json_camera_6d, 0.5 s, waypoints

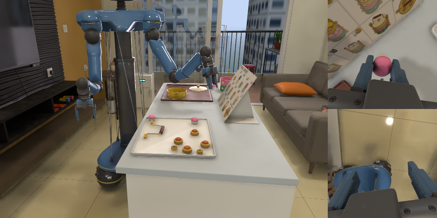R -495 56 1559, 2 96 29, -98 7 -17, 94. L 311 -142 1541, 22 98 3, -83 20 -52, 35. Base. Camera 1361, -1 -94 -34
{"right": {"position": [-0.495, 0.056, 1.559], "rotation": [0.179, 0.282, -0.942, -0.984, 0.067, -0.166], "gripper": 0.094}, "left": {"position": [0.311, -0.142, 1.541], "rotation": [0.514, -0.087, -0.853, -0.829, 0.203, -0.520], "gripper": 0.035}, "base": [0.000, 0.000, 0.000]}

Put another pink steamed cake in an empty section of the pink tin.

{"right": {"position": [-0.495, 0.056, 1.560], "rotation": [0.179, 0.282, -0.943, -0.984, 0.067, -0.167], "gripper": 0.094}, "left": {"position": [0.418, -0.227, 1.687], "rotation": [0.481, -0.144, -0.865, -0.781, 0.376, -0.498], "gripper": 0.033}, "base": [0.000, 0.000, 0.000]}
